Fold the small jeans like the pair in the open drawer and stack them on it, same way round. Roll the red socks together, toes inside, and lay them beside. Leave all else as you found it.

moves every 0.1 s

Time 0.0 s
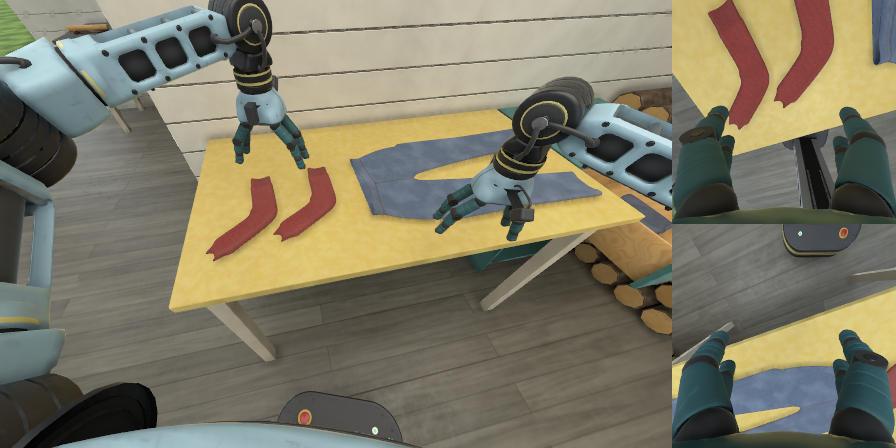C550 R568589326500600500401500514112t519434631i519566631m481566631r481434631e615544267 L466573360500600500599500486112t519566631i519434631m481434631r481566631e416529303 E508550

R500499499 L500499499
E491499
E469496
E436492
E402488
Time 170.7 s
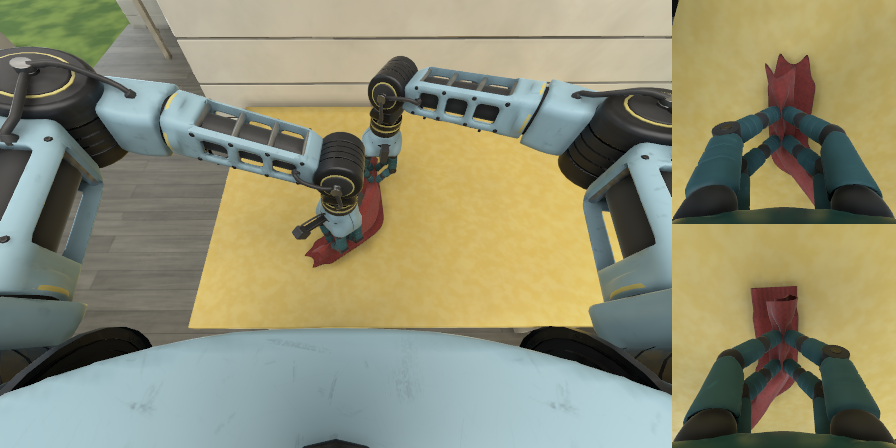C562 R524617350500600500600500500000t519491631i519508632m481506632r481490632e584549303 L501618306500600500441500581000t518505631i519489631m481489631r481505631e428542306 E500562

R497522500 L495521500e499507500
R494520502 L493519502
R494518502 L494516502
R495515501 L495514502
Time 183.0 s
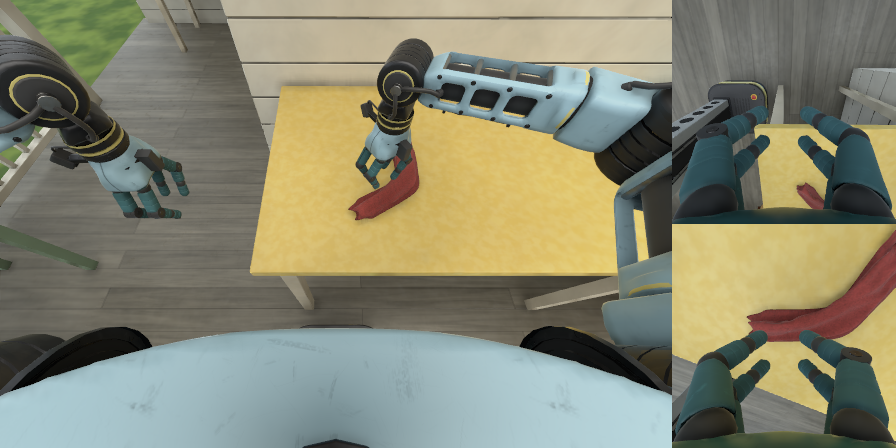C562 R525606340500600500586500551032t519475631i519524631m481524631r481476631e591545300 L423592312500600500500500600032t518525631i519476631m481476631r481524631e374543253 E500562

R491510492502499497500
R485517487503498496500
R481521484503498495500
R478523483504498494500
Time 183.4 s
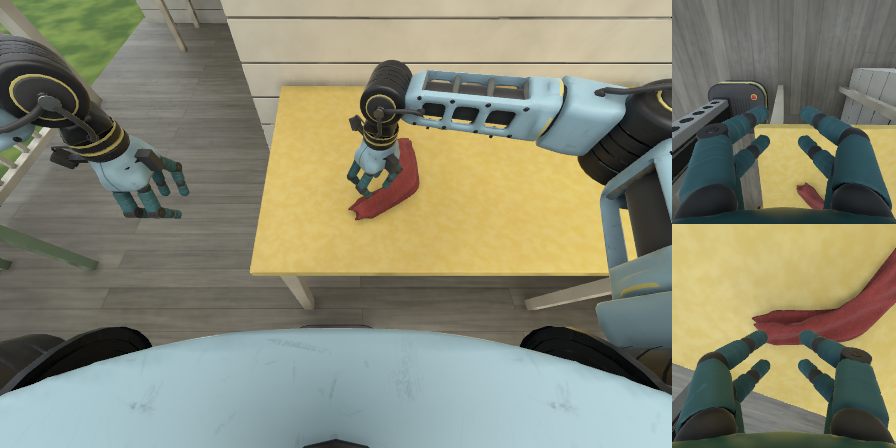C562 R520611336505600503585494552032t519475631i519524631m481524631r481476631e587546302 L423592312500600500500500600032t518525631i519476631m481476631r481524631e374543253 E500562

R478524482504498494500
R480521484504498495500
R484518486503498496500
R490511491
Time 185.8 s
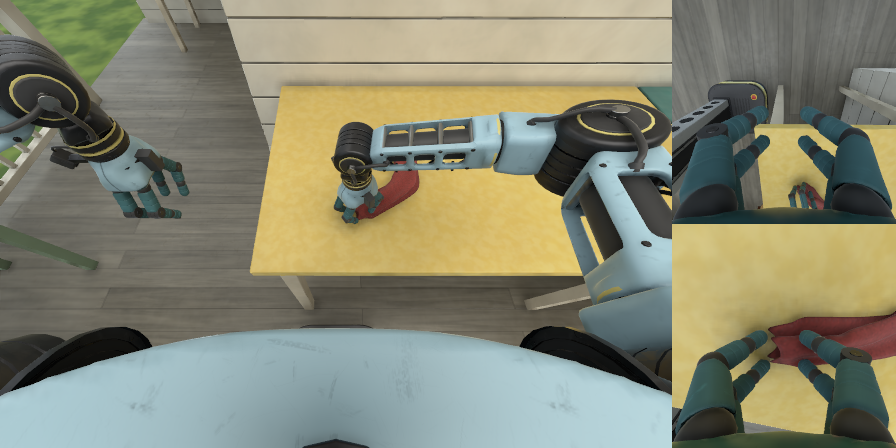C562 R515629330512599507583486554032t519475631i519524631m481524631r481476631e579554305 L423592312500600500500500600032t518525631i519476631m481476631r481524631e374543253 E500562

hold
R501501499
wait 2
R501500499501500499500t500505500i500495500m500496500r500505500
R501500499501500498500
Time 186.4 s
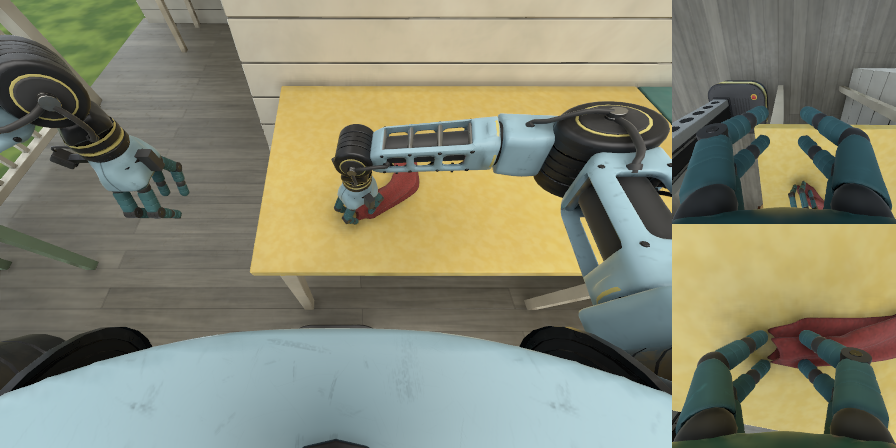C562 R515630330512599508583486554030t519477631i519523631m481524631r481477631e579554305 L423592312500600500500500600032t518525631i519476631m481476631r481524631e374543253 E500562

R501500499502500496500t500505500i500495500m500496500r500505500
R501499500503500495500t500505500i500495500m500496500r500505500
R501499500504500495500t500504500i500495500m500496500r500505500
R501500500505500494500t500504500i500495500m500496500r500505500
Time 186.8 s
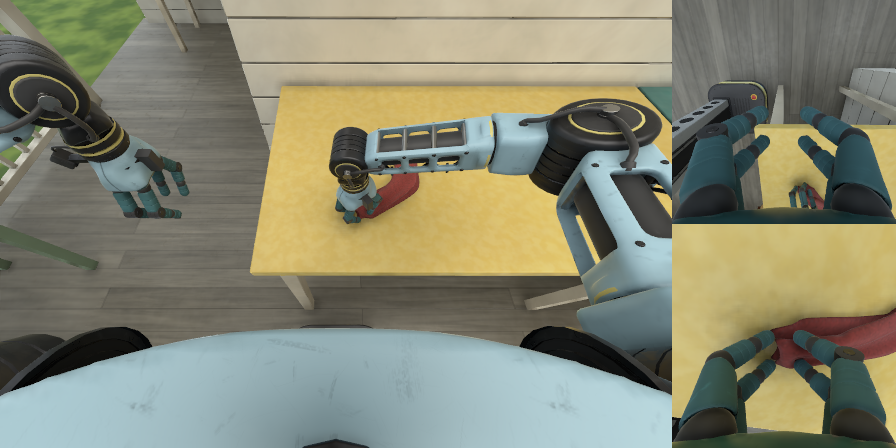C562 R515630331517598511582480553017t519483631i519517631m481519631r481483631e577554305 L423592312500600500500500600032t518525631i519476631m481476631r481524631e374543253 E500562

R501500499504500494500t500505500i500495500m500496500r500505500
R501500499504500494500i500495500m500496500r500505500
R501500499504500494500t500504500i500495500m500496500r500505500
R501499499504500494500t500505500i500495500m500496500r500505500
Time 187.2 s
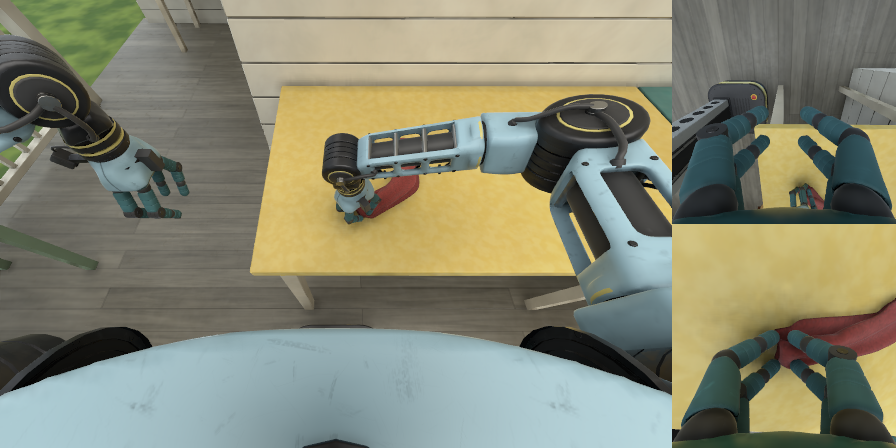C562 R515630331523596515581472552006t519488631i519511631m481514631r481489631e573553306 L423592312500600500500500600032t518525631i519476631m481476631r481524631e374543253 E500562

R501499499504500494500i500495500m500496500r500505500
R502499499504500494500t500505500i500495500m500496500r500505500
R502500499504500495500t500505500i500495500m500495500r500505500
Rt500505500i500495500m500495500r500505500
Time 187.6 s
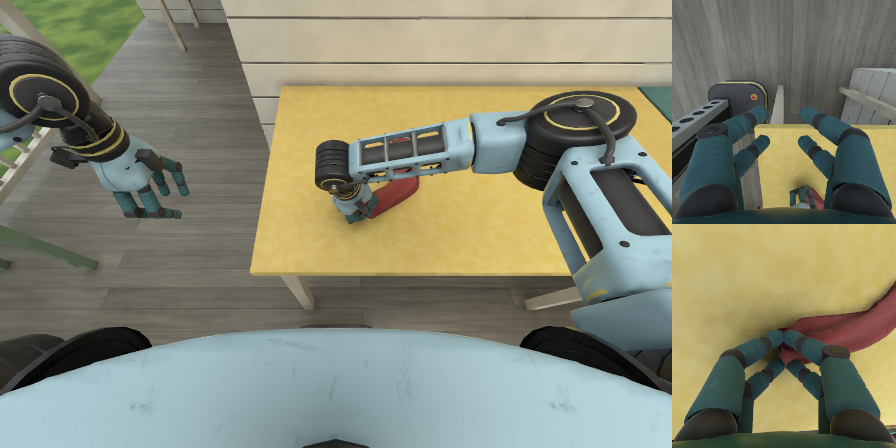C562 R516630331529594519579465551000t519493631i519507631m481511631r481493631e570553307 L423592312500600500500500600032t518525631i519476631m481476631r481524631e374543253 E500562

Rt500506500i500494500m500494500r500506500
R501499500501500499500t500506499i500493499m500493499r500506499
Rm500492499
Rt500507497i500489495m500490496r500510496
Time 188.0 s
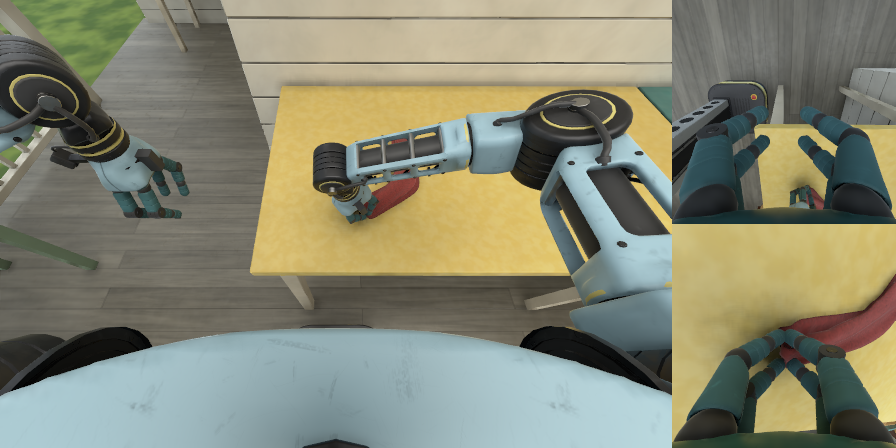C562 R516630331531593521578462550000t519495633i519507634m481510633r481494633e569553307 L423592312500600500500500600032t518525631i519476631m481476631r481524631e374543253 E500562

R500500499t500513494i500480490m500482491r500519491
Rt500518490i500472484m500474485r500527484
Rt500514492i500477487m500478488r500522487
R501500499t500499497i500494494m500493494r500505494
Rt500483499i500514498m500511498r500486498
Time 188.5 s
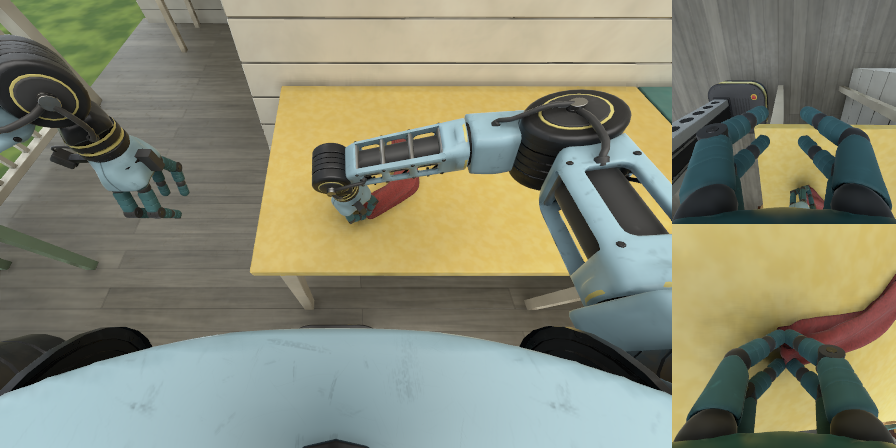C562 R516630331532593521578462550000t519496632i519506633m481510633r481494633e569553307 L423592312500600500500500600032t518525631i519476631m481476631r481524631e374543253 E500562

Rt500481500i500521499m500517499r500479499
Rt500481500i500520500m500519500r500478500
Rt500484501m500511500
Rt500485501m500504500r500487501
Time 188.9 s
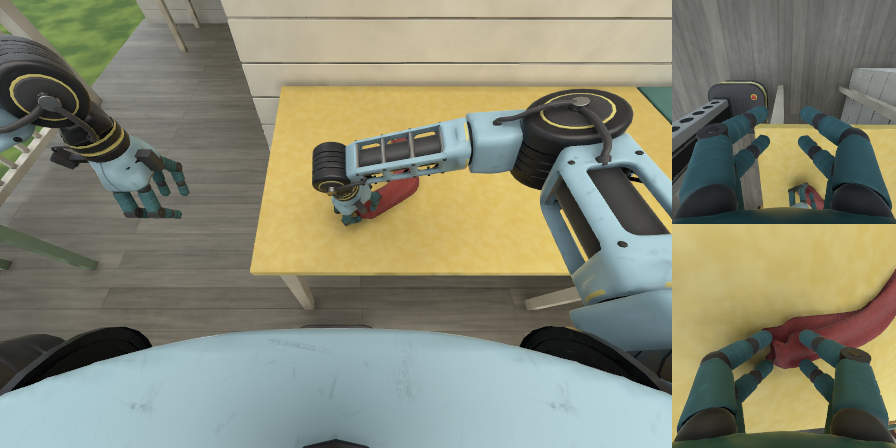C562 R516629331531593521578462550030t519479630i519525631m481527631r481478630e569552307 L423592312500600500500500600032t518525631i519476631m481476631r481524631e374543253 E500562

Rt500487501r500489501
Rt500487501r500489501
Rr500489501
Rt499489502
Rr500490502
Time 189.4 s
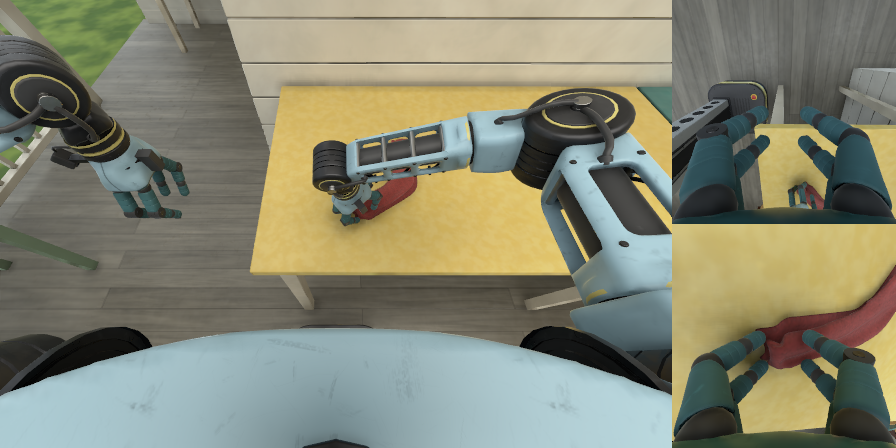C562 R516629331531593521578463550037t519473629i519527631m481527631r481474630e569552307 L423592312500600500500500600032t518525631i519476631m481476631r481524631e374543254 E500562

Rt500498502i500495499m500495499r500501501
Rt500505500i500488497m500488497r500510499
Rt500510499i500481495m500481495r500517496
Rt500507499i500487497m500487497r500513497
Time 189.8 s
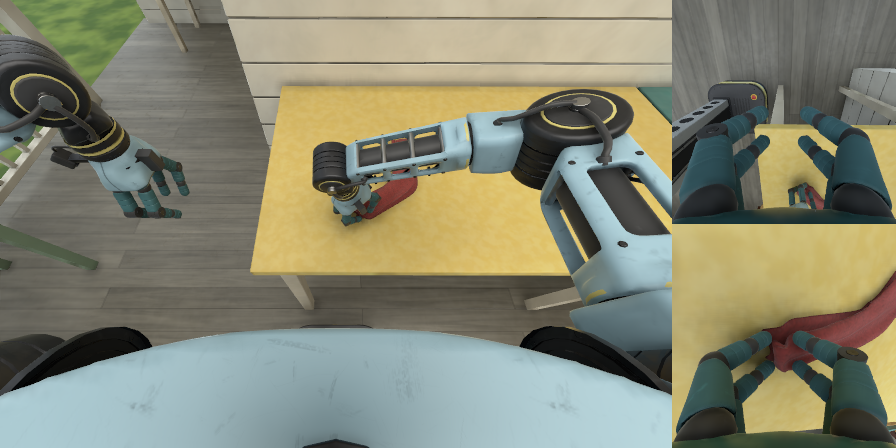C562 R516629331531593521578463550020t518480629i519517629m481517629r481481629e570553307 L423592312500600500500500600032t518525631i519476631m481476631r481524631e375543254 E500562

Rt500499501i500500501m500500501r500500501
Rt500496502i500507503m500507503r500494503
hold
hold
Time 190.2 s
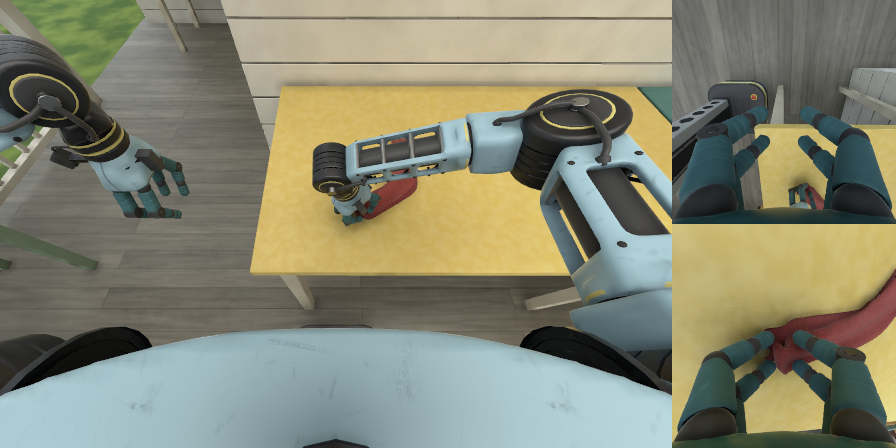C562 R516630331531593521578462550019t519482629i519518630m481518630r481483630e569553307 L423592312500600500500500600032t518525631i519476631m481476631r481524631e374543253 E500562

R501497499497500503500i500501501m500501501
R502493499495500506500
R503487500493500510500
R504483501492500512500
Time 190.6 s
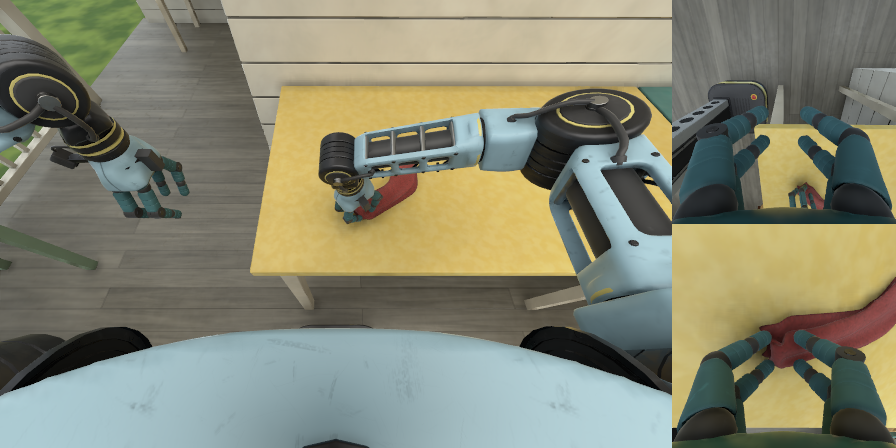C562 R516627331524596516580471552023t519479630i519518631m481519631r481481630e573552306 L423592312500600500500500600032t518525631i519476631m481476631r481524631e374543253 E500562

R504482502491500514500t500495500i500507500m500507500r500493500
R505484502491500514500t500494500i500509500m500509500r500492500
R505487502492500513500
R505490502493500511500
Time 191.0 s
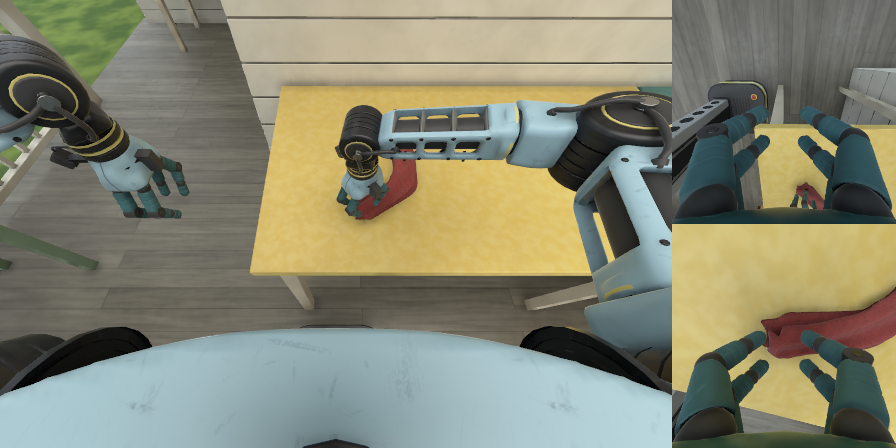C562 R517622332509599506583489554036t519474630i519526631m481526631r481474631e581551304 L423592312500600500500500600032t518525631i519476631m481476631r481524631e374543253 E500562

R504494501
R503497500498500504500
R501499499
hold
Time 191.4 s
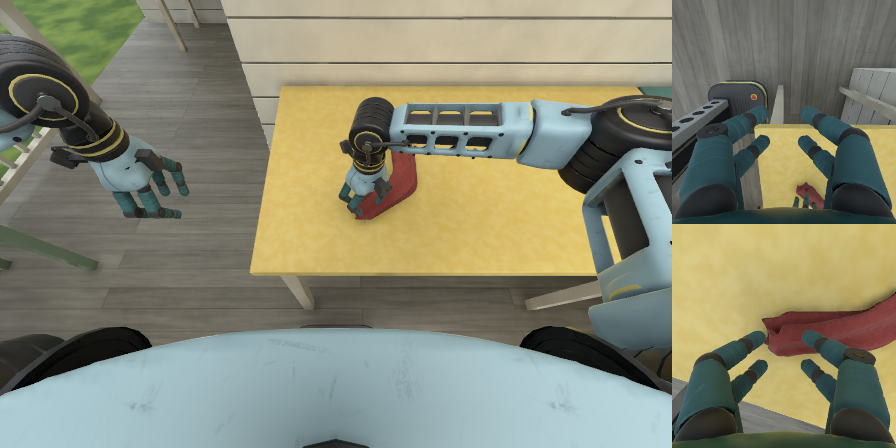C562 R517621332504600503584495554037t519473630i519527631m481527631r481473631e585551303 L423592312500600500500500600032t518525631i519476631m481476631r481524631e374543253 E500562

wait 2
R502502500499500500500t500504500i500496500m500495500r500504500
R502505502499500501500
R503508503499500502500i500496500
R504511503499500502500t500503500i500494499m500494499r500505499
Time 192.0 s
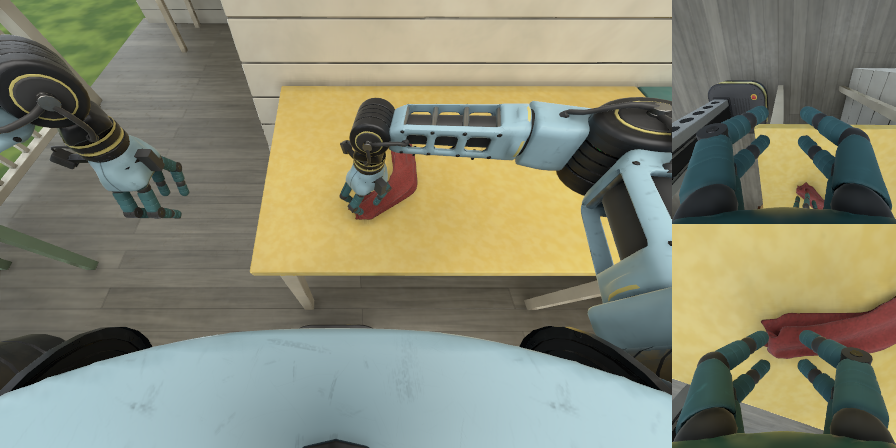C562 R517623332503600502584496555030t519477630i519523631m481523631r481476631e585552303 L423592312500600500500500600032t518525631i519476631m481476631r481524631e374543253 E500562

R503513502499500502500t500501500i500499500m500499500r500501500
R502514501t500504499i500492498m500492498r500507499
R501515500t500499501i500502501m500502501r500499501
R501515499i500502501
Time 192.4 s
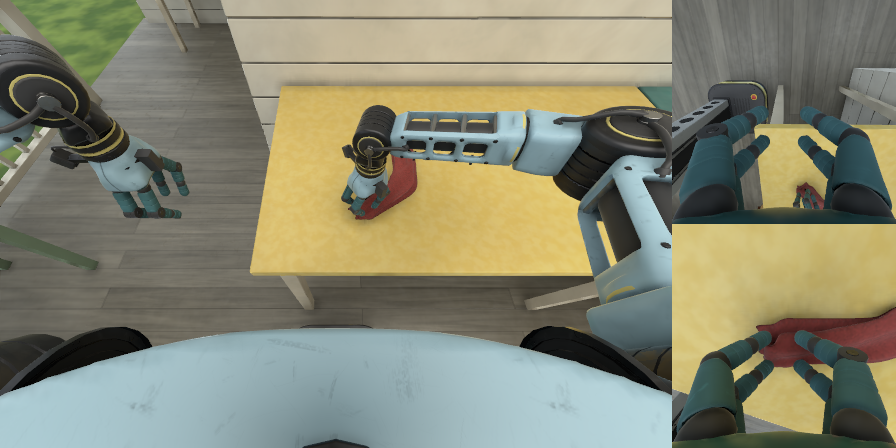C562 R518627333502600501584498555023t519480630i519519630m481518630r481480630e585554302 L423592312500600500500500600032t518525631i519476631m481476631r481524631e374543253 E500562

R501513499t500498501m500504501
R501509499
R501505499
hold
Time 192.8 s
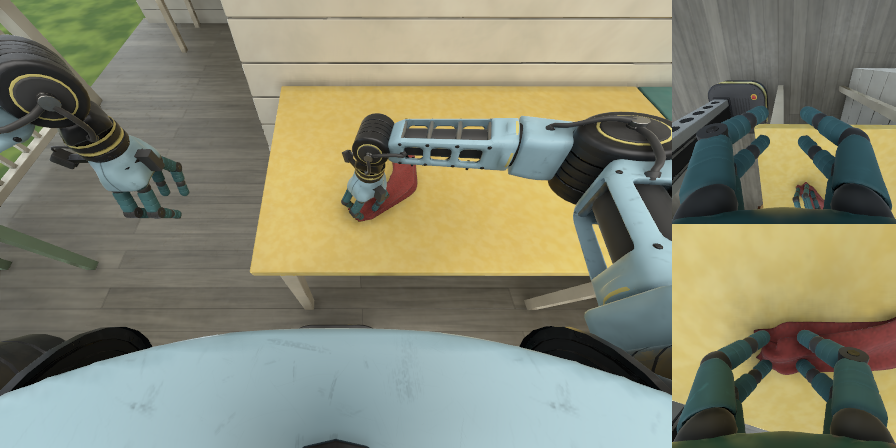C562 R518630333502600501584498555027t519478631i519522631m481522631r481478631e585556302 L423592312500600500500500600032t518525631i519476631m481476631r481524631e374543253 E500562

Rm500501500
R501503499t500499500
hold
Ri500501500m500501500r500498501
Rt500504501i500495500m500496501r500504501
Rt500504500m500496500
Rt500505500i500495500m500496500r500504500
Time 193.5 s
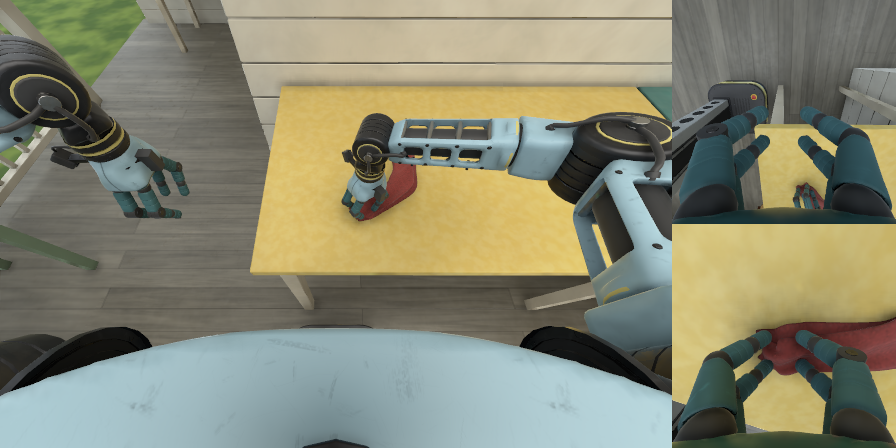C562 R518630334501600501584498555022t518481631i519519631m481520631r481481631e585556303 L423592312500600500500500600032t518525631i519476631m481476631r481524631e374543253 E500562

Rt500506500i500495500m500495500r500505500
Ri500495500r500505500
Rt500505500i500495500m500495500
Rt500505500i500494500m500495500r500504500
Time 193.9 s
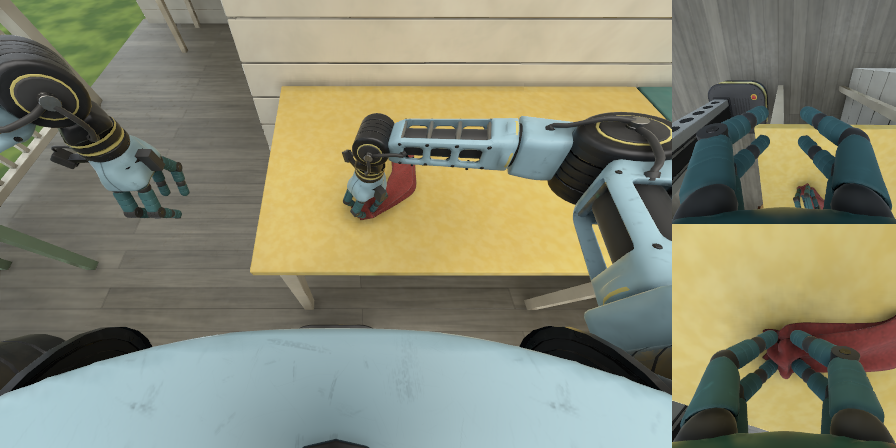C562 R518630334502600501584498555012t518486631i519514631m481516631r481485631e585556303 L423592312500600500500500600032t518525631i519476631m481476631r481524631e374543253 E500562

Rt500505500i500494500r500504500
R501503499500500499500t500505500i500494499m500496500r500504500
Rt500505500i500494499m500496500r500504500
Rt500505500i500494499m500496500r500504500
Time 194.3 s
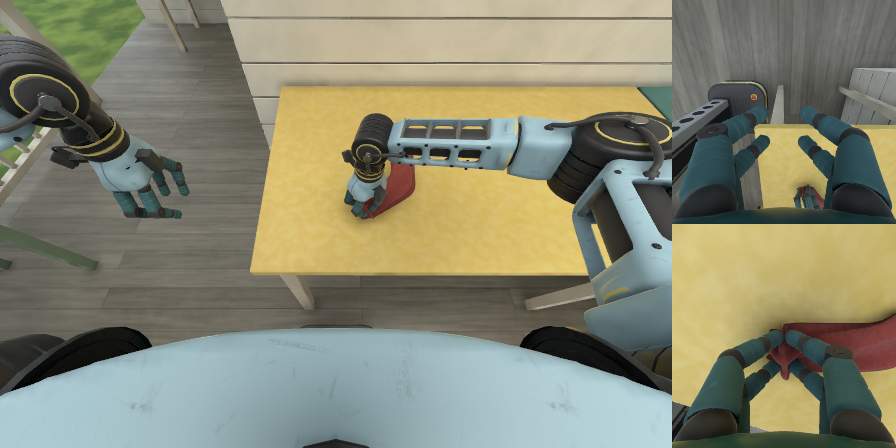C562 R518630334502600501584497555001t518492631i519509631m481512631r481489631e584556303 L423592312500600500500500600032t518525631i519476631m481476631r481524631e374543253 E500562

R501503499501500500500t500501500m500496500r500504500
Ri500498499m500495500r500504500
Rt500500499m500495500r500499500
R501503499t500506497i500491496m500493497r500507497
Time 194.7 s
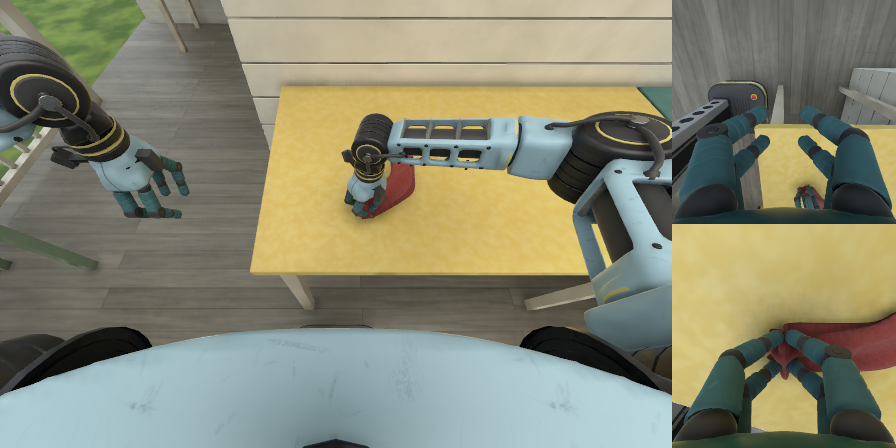C562 R518630334502600502584497555000t518492631i519509632m481510631r481490631e584556303 L423592312500600500500500600032t518525631i519476631m481476631r481524631e374543254 E500562

Rt500515493i500477488m500479489r500521489
Rt500523486i500466476m500468478r500533478
Rt500526483i500462472m500465474r500536474
Rt500526484
hold
Rm500466475
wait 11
Rt500523485i500466474
hold
R501501499
R502500499499500502500
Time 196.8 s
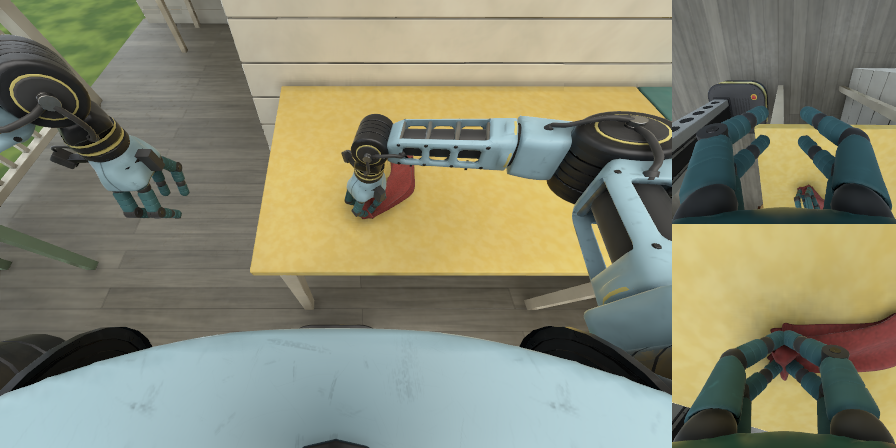C562 R518630334503600502584497555000t519496630i519505630m481509631r481492630e584556303 L423592312500600500500500600032t518525631i519476631m481476631r481524631e374543253 E500562

R502497499498500504500
R503493500496500506500
R504490501494500509500
R504488501493500511500
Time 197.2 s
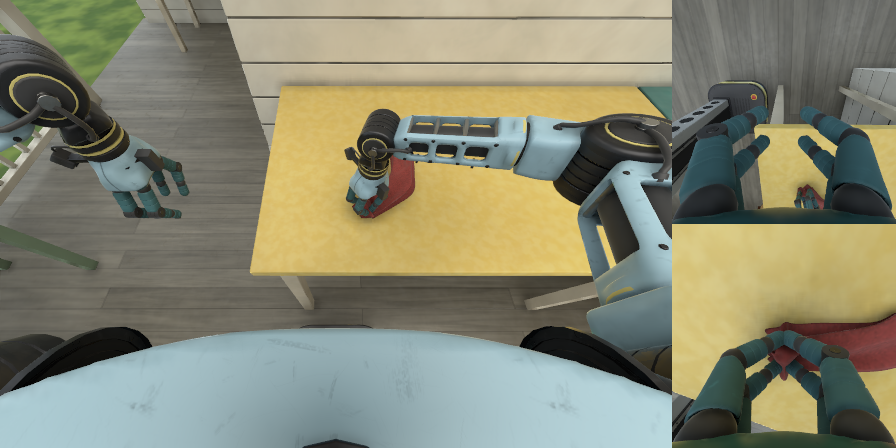C562 R518629333497600498584504555000t519496630i519505630m481508630r481491630e587556301 L423592312500600500500500600032t518525631i519476631m481476631r481524631e374543253 E500562

R505489502492500513500
R505492502491500514500
R506494503491500514500
R506496503491500515500
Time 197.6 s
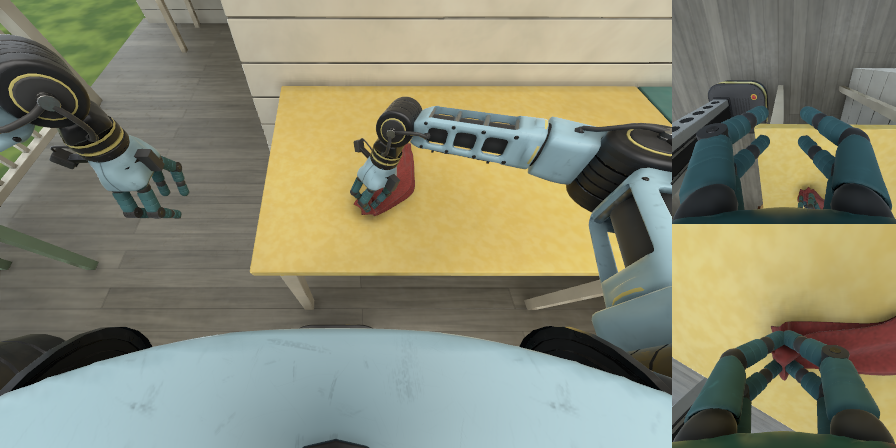C562 R519626334482598488582522553000t519496630i519505630m481508630r481491631e592558299 L423592312500600500500500600032t518525631i519476631m481476631r481524631e374543253 E500562

R507497503491500514500
R507497503491500514500
R507498502491500514500
R507499503491500514500
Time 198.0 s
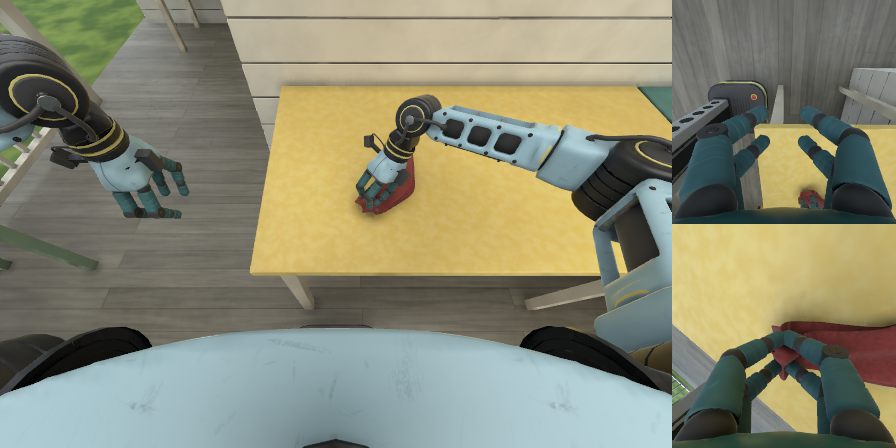C562 R521625335468593479577538551000t519496630i519505630m481508630r481491631e595561296 L423592312500600500500500600032t518525631i519476631m481476631r481524631e374543253 E500562

R507500503491500515500
R506501503491500515500
R506501503491500514500
R507501503491500514500
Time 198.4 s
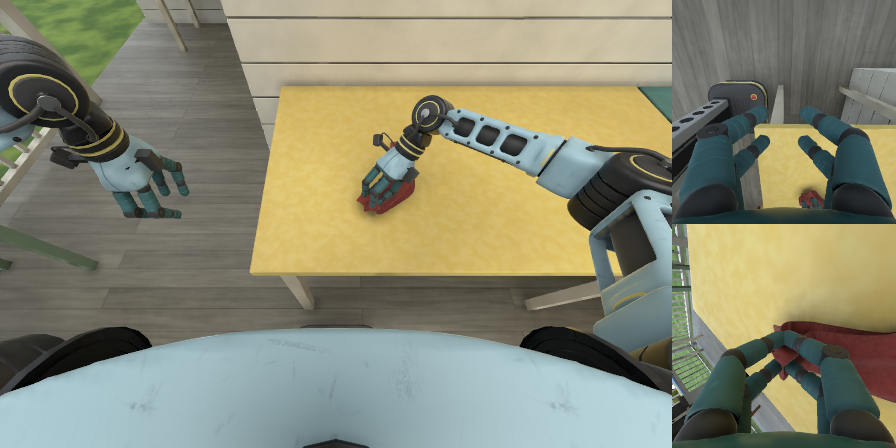C562 R523624336452582469568558545000t519496630i519505630m481508630r481491631e596565294 L423592312500600500500500600032t518525631i519476631m481476631r481524631e374543253 E500562

R507502503491500513500m500467476
R506502503492500512500
R505502502494501510500
R504501501496501508500
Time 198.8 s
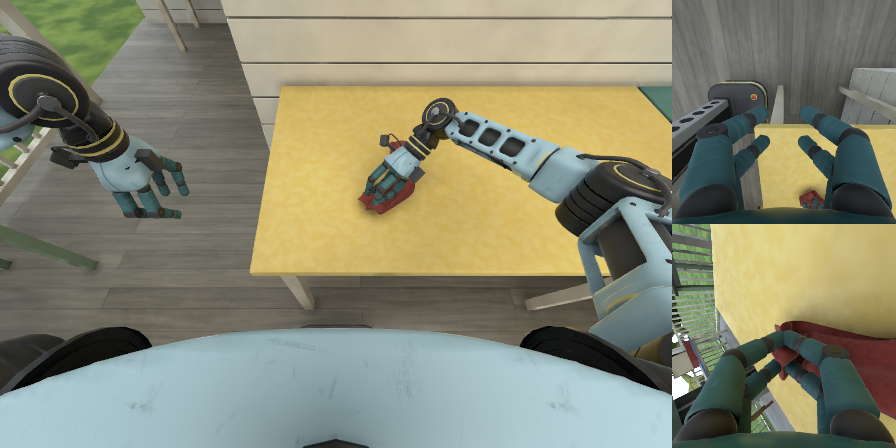C562 R524625337441571461559571539000t519496630i519505630m481507630r481491631e594569294 L423592312500600500500500600032t518525631i519476631m481476631r481524631e374543253 E500562

R503501500497500505500
hold
hold
hold
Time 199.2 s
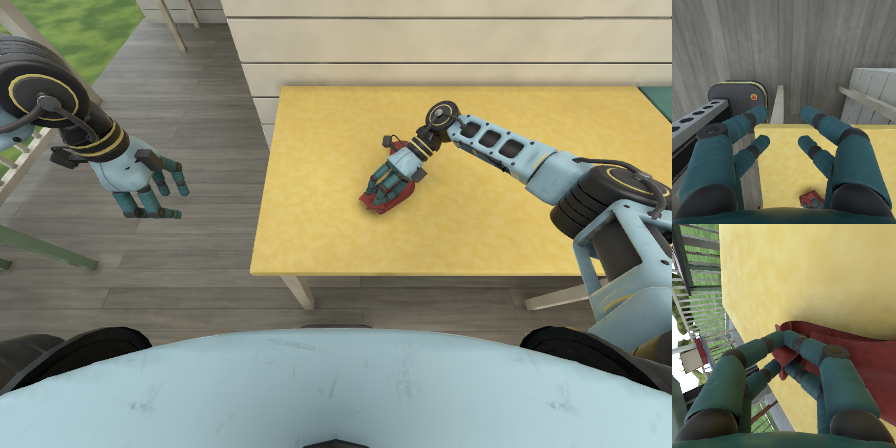C562 R525625338438567459556574537000t519496630i519505630m481507630r481491631e594570294 L423592312500600500500500600032t518525631i519476631m481476631r481524631e374543253 E500562

hold
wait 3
R502501500501500499500
R503502501502500497500
R505504502503500496500
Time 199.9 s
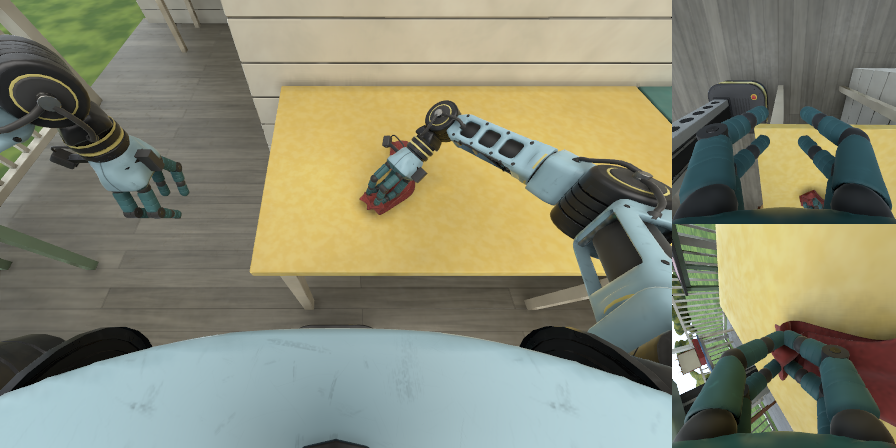C562 R526626338439569460557573538000t519496630i519505630m481507630r481491631e594570294 L423592312500600500500500600032t518525631i519476631m481476631r481524631e374543253 E500562

R505504502503500495500
hold
hold
hold
